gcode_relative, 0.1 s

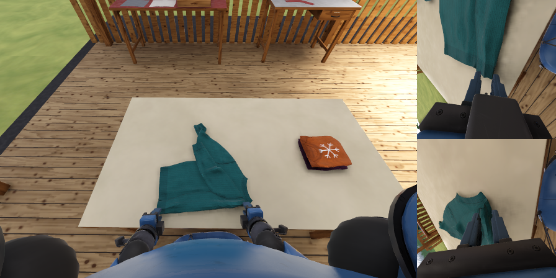R 256 -169 47, 62 1 -79, -79 0 -62, 24. L 252 195 46, 62 0 -79, -79 -1 -62, 23. Base. Head -3 54. Camera 103 -3 764, 58 -3 -81, -5 -100 0

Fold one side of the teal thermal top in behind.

T1 G91 G1 X0.0 Y-0.1 Z10.7
T2 G91 G1 X0.1 Y0.2 Z10.7
